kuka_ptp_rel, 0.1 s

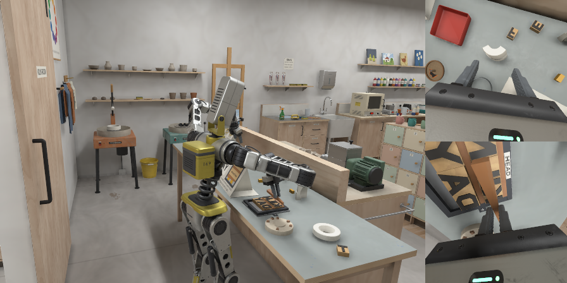R joints 71 55 -84 140 -115 105 4, 307 -222 92, 14 -25 -96, 97 -18 19, 13. L joints -28 133 15 96 -78 47 23, 532 415 255, 48 19 -86, -5 -97 -25, 70. Torso joints 473. Base. Camera -835 -1272 745, 54 81 -23, 83 -55 2

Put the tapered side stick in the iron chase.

R: PTP_REL {A1 2.16, A2 -4.71, A3 -4.07, A4 0.40, A5 3.01, A6 0.13, A7 6.43}
R: GRIP(0.0)
L: PTP_REL {A1 -0.05, A2 -0.02, A3 -0.05, A4 0.04, A5 -0.08, A6 -0.10, A7 0.07}
